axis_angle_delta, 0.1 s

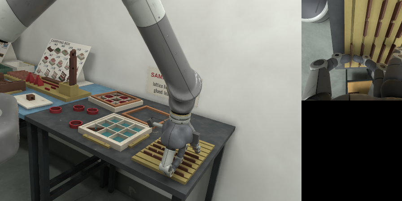R 583 -121 23, 9 5 -99, 86 49 10, 4, tips 0 -15 158, 30 122 160, 0 12 160, -30 124 157. Camera 175 -613 447, 49 81 -31, 87 -48 11

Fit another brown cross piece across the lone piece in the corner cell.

position: 0.0 0.0 -0.4; gripper: 0.0; thumb: 0.0 0.4 0.0; index: 0.0 0.3 -0.3; middle: 0.0 -0.5 0.0; ring: 0.0 0.0 0.0
